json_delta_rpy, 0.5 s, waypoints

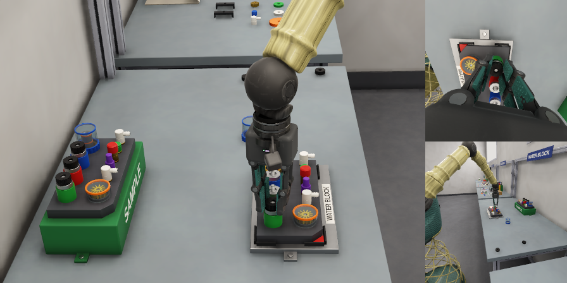R 822 24 948, 0 1 -100, 74 -67 0, 24. Camera 1275 919 1684, -31 -80 -52, -92 39 -5

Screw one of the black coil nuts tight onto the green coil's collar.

{"arm": {"position": {"x": 0.2, "y": -0.1, "z": -0.3}, "rotation": {"roll": 0.0, "pitch": 0.0, "yaw": 0.1}, "grip": 0.34}}
